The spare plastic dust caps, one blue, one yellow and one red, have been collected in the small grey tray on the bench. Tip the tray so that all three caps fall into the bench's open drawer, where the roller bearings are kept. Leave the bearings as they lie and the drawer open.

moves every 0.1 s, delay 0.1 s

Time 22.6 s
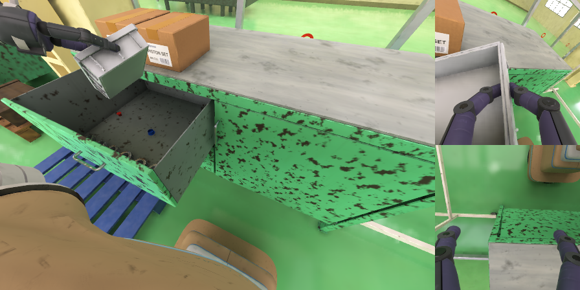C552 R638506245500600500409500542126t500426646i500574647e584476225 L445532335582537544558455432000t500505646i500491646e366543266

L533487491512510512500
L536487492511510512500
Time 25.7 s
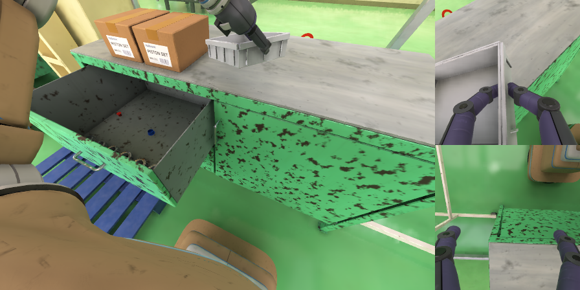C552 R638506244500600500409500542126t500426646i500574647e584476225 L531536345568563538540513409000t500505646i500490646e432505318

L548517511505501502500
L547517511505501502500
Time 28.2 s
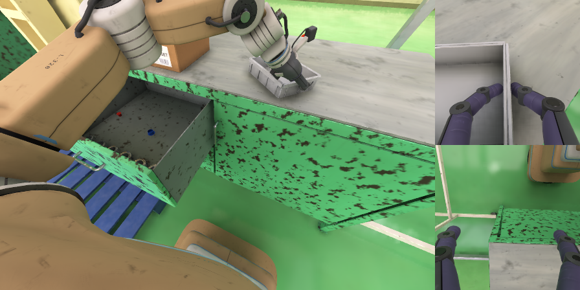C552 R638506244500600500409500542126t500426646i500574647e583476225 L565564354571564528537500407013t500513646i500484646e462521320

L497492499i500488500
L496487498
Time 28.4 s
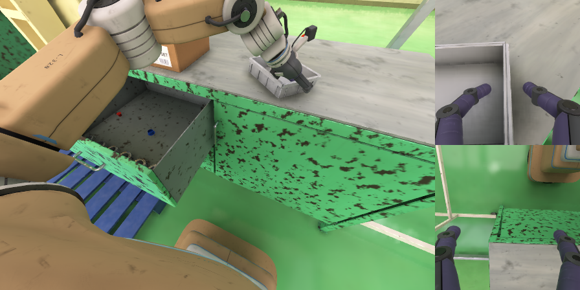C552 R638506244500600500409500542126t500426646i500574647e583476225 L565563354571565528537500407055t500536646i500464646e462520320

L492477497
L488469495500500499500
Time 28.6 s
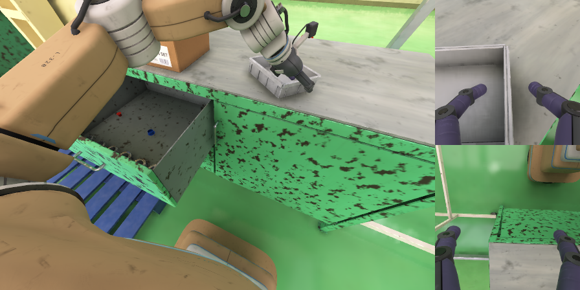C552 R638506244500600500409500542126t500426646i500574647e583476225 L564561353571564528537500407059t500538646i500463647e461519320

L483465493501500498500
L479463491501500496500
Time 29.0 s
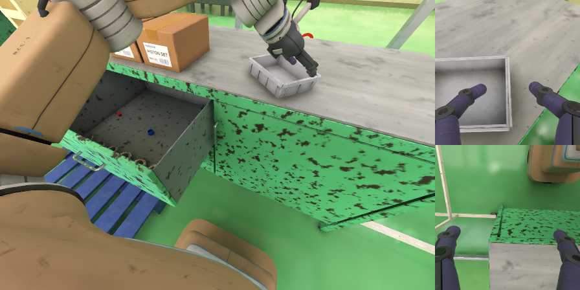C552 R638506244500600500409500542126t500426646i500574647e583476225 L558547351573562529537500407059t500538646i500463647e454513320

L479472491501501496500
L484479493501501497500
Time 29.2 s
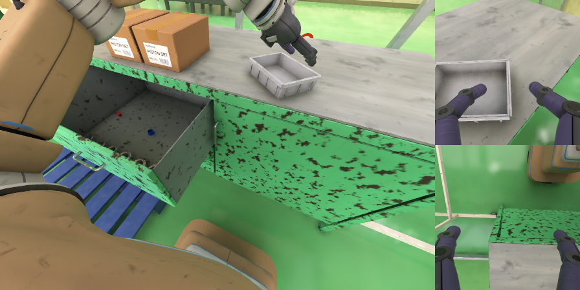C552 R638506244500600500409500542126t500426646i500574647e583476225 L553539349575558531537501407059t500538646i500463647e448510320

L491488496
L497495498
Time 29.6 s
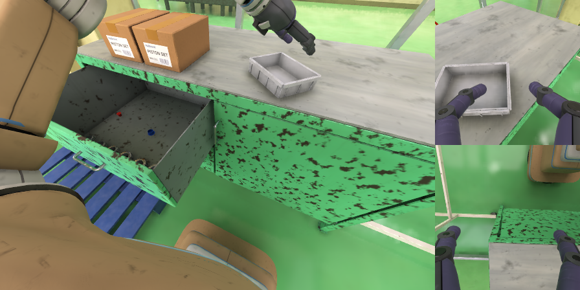C552 R638506244500600500409500542126t500426646i500574647e584476225 L549534347577556531537500407059t500538646i500463647e443509320

hold
hold
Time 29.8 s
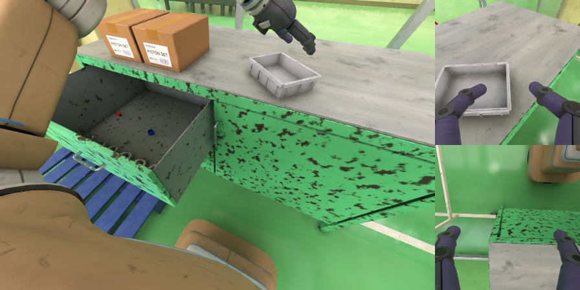C552 R638506244500600500409500542126t500426646i500574647e583476225 L549534347577556531537500407059t500538646i500463647e443509320

hold
hold
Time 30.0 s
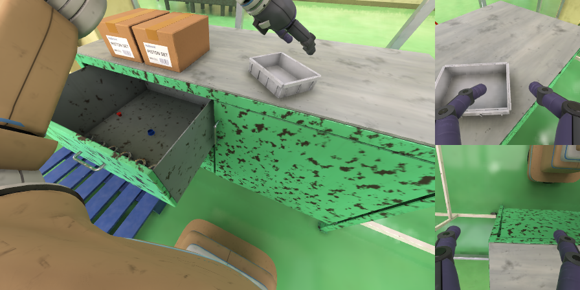C552 R638506244500600500409500542126t500426646i500574647e583476225 L549534347577556531537500407059t500538646i500463647e443509320

hold
hold
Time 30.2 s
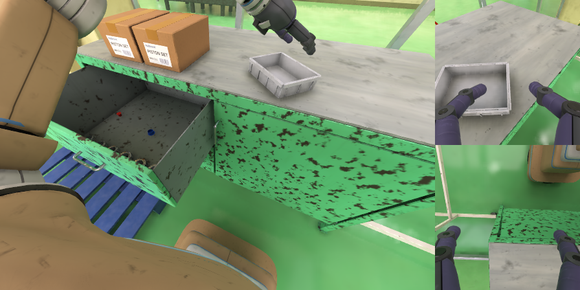C552 R638506244500600500409500542126t500426646i500574647e583476225 L549534347577556531537500407059t500538646i500463647e443509320

hold
hold
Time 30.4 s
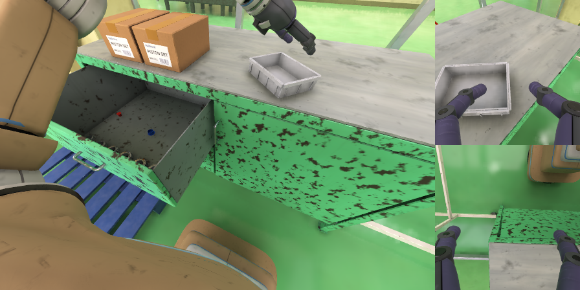C552 R638506244500600500409500542126t500426646i500574647e583476225 L549534347577556531537500407059t500538646i500463647e443509320

done
